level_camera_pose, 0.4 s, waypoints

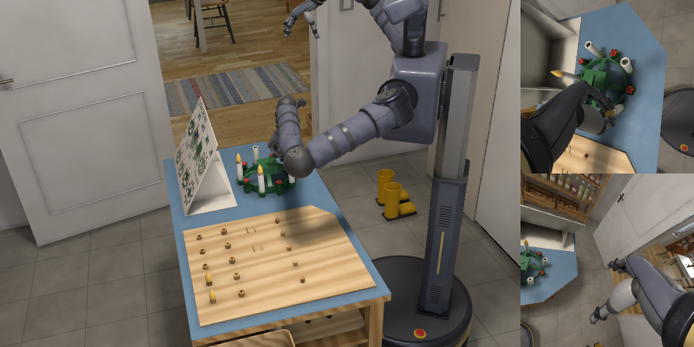R 104 680 2013, 0 100 0, -93 0 36, 96, tips 15 -12 123, 21 106 124, 4 106 125, -13 107 122, -28 104 102. L 28 1036 1711, 35 90 -26, 72 -44 -54, 13, tips 15 -32 124, 24 -59 126, 6 -61 126, -10 -40 65, -21 -39 58. Base. Camera 1161, -4 54 84, 100 8 0
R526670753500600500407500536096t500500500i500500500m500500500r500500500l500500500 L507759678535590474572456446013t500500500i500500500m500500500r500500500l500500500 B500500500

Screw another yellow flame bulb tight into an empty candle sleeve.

L507759678518590460537457418000t501486496i499507498m500506497r500500496l501499496
